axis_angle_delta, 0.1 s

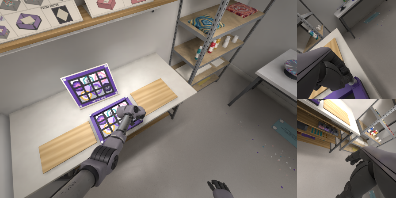R 213 -319 181, 0 -16 -99, 98 18 -3, 96, tips 15 -12 123, 26 105 124, 5 106 125, -16 106 122, -40 102 103. L 597 150 65, 0 -1 -100, -71 71 -1, 0, tips 13 -47 122, 21 -51 125, 5 -53 122, -12 -41 57, -27 -39 52. Base. Camera 228 14 955, 52 11 -85, 21 -98 0

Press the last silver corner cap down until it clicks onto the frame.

right position: 0.0 0.0 0.1; thumb: 0.0 0.0 0.0; ring: 0.0 0.0 0.0
left position: -0.1 0.0 -0.1; rotation: 0.18 -0.98 -0.01 0.1; thumb: 0.6 -2.6 -1.4; index: -0.1 1.7 -0.8; middle: 0.0 0.7 -0.4; ring: 0.0 -0.1 -0.1; little: 0.0 0.0 -0.1
base: 0.0 0.0 0.0
